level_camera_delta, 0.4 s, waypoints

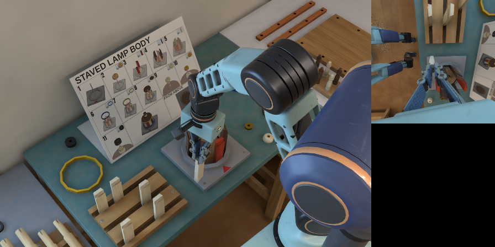R 50 1063 731, -2 100 0, -83 -2 56, 9. Base. Camera 2028, 1 78 62, 100 -1 0

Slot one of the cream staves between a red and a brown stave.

R574493541500480498491 B500500500
